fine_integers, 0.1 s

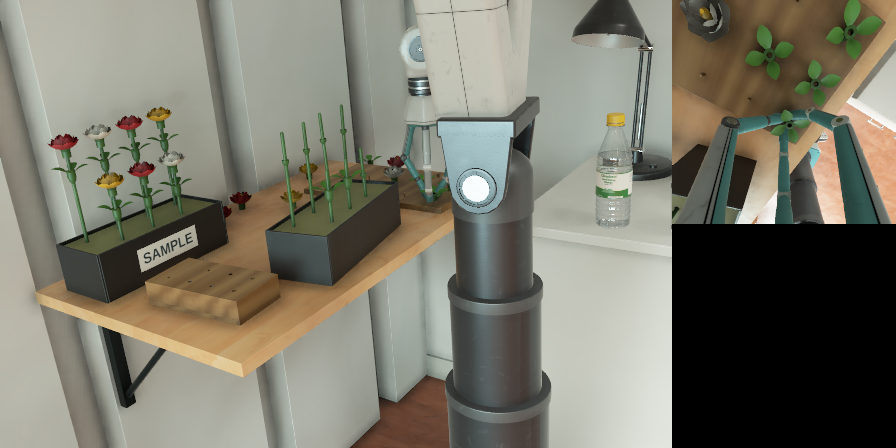R 255 -467 26, 0 0 -100, -98 20 0, 11, tips 0 -5 200, 12 7 200, -15 8 200. Base. Camera -235 845 498, 45 -82 -35, -89 -44 -10
25518,-46739,2557,-19889,24267,10,1130,0,-537,19964,1206,664,19986,-1489,825,19968,0,0,0

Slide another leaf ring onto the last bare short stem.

25525,-46734,2562,-19890,24265,9,0,0,-337,19764,606,364,19786,-989,525,19768,6,-3,-2
